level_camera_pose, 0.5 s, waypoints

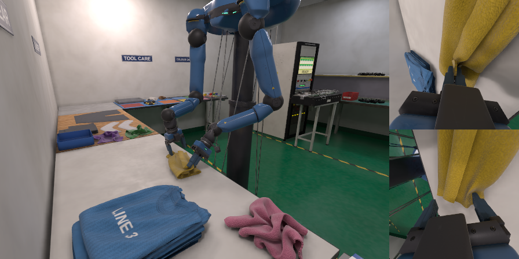R -103 455 1081, 19 97 15, -77 24 -59, 85. L -21 458 882, -56 70 -43, 64 70 31, 7. Base. Camera 1278, 0 29 96, 100 1 0
R474614520519597515423524441085 L495615470444570457564570531007 B500500500

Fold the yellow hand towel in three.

R473614519 L495614470445572458565569533006 B500501500
